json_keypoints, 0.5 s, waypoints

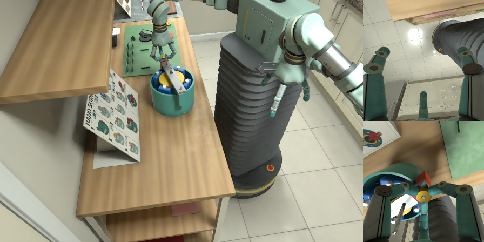R 444 -223 1053, 0 0 -100, -96 -29 0, 22, tips 0 -19 131, 17 8 130, -16 11 130. L 277 346 1188, 0 0 -100, 1 -100 0, 142, tips 0 82 147, 71 -41 147, -71 -41 147. Base. Camera 838 747 1780, -29 -59 -75, -88 47 -3
{"right": {"points": [444.1, -222.4, 1172.9, 464.0, -216.9, 1052.8, 423.8, -228.9, 1052.9], "thumb": [0.0, -18.6, 131.2], "index": [17.3, 8.1, 130.3], "middle": [-16.0, 10.6, 130.1]}, "left": {"points": [277.1, 346.4, 1308.1, 277.2, 265.1, 1188.3, 276.2, 427.2, 1188.0], "thumb": [0.0, 82.1, 146.8], "index": [71.1, -41.2, 146.5], "middle": [-71.3, -41.1, 146.7]}, "base": [0.0, 0.0, 0.000]}

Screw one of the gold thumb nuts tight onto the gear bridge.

{"right": {"points": [443.7, -222.3, 1174.5, 464.8, -220.4, 1054.5, 422.6, -224.6, 1054.5], "thumb": [0.0, -19.9, 131.2], "index": [17.9, 8.6, 130.4], "middle": [-16.7, 10.9, 130.6]}, "left": {"points": [276.7, 345.9, 1308.3, 276.9, 264.9, 1188.3, 275.9, 427.0, 1188.3], "thumb": [0.0, 82.2, 147.0], "index": [71.1, -41.1, 146.6], "middle": [-71.2, -41.0, 146.8]}, "base": [0.0, 0.3, 0.000]}
